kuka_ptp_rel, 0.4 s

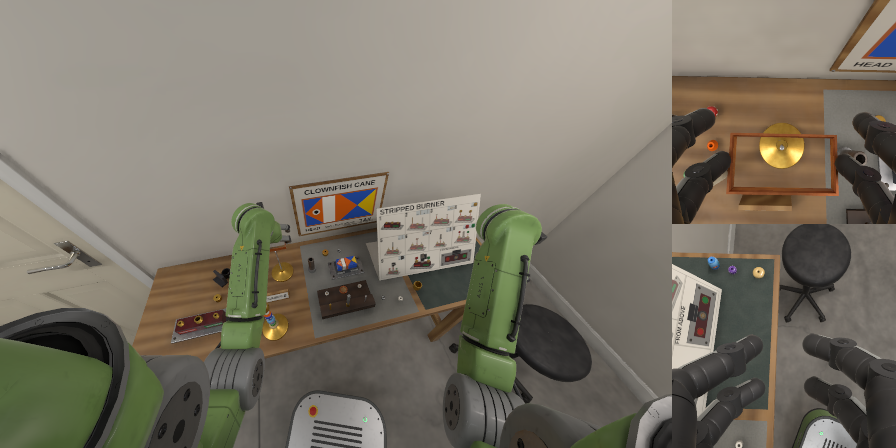R joints 12 -36 96 63 108 129 -92, 465 -384 302, 20 -47 -86, -92 -40 1, 28, tips 18 -23 147, 18 22 146, -18 23 146, -18 -23 146. L joints 8 -27 73 72 28 -107 135, 554 289 225, 47 18 -86, 35 -94 0, 100, tips 18 58 147, 18 -58 147, -18 -49 148, -18 49 148. Torso joints 836. Base. Camera 111 10 831, 66 8 -75, 13 -99 0

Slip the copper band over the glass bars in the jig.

R: GRIP(28.8)
L: PTP_REL {A1 -16.38, A2 6.15, A3 0.12, A4 -8.06, A5 -7.24, A6 -1.36, A7 15.61}
L: GRIP(100.3)
